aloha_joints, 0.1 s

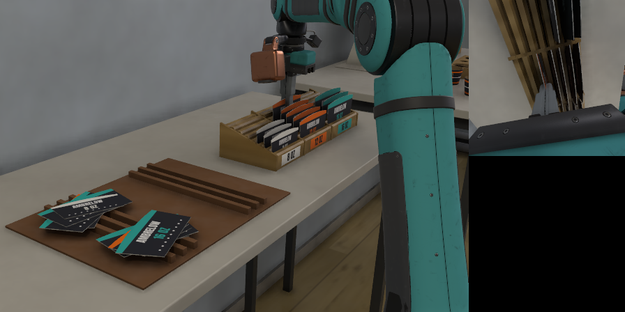R joints 49 18 78 0 83 -135, 576 -588 92, 0 0 -100, -100 7 0, 0. Camera 16 602 430, 48 -81 -34, -86 -51 2
[0.852, 0.317, 1.368, 0.003, 1.455, -2.358, 0.00]

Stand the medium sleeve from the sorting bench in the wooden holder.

[0.853, 0.318, 1.367, 0.003, 1.455, -2.368, 0.14]
